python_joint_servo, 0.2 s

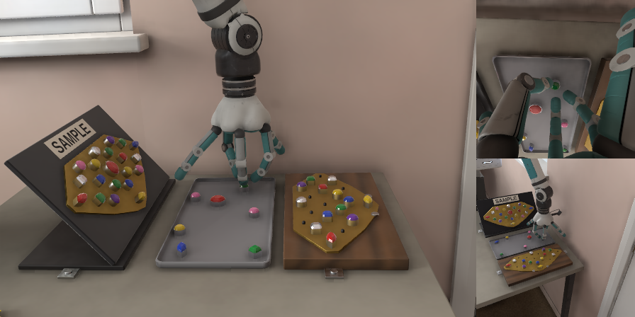R joints -32 61 90 0 29 86, 536 296 778, 0 0 -100, 59 -81 0, 25, tips 0 -20 147, 113 -36 129, 12 17 146, -12 16 146, -113 -37 129. Torso joints 758. Base. Camera 598 -587 1100, -8 95 -31, 100 6 -5
arm.servo_j([-0.555, 1.058, 1.574, -0.002, 0.505, 1.500])
arm.gripper.move(0.025)
arm.move_thumb(0.000, -0.020, 0.147)
arm.move_index(0.113, -0.036, 0.129)
arm.move_middle(0.012, 0.017, 0.146)
arm.move_ring(-0.012, 0.016, 0.146)
arm.move_little(-0.113, -0.037, 0.129)
torso.move(0.758)
base.move(0.000, 0.000, 0.000)

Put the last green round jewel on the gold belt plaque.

arm.servo_j([-0.555, 1.091, 1.554, -0.002, 0.491, 1.501])
arm.gripper.move(0.024)
arm.move_thumb(0.000, -0.019, 0.147)
arm.move_index(0.113, -0.037, 0.129)
arm.move_middle(0.012, 0.016, 0.146)
arm.move_ring(-0.011, 0.016, 0.146)
arm.move_little(-0.112, -0.037, 0.129)
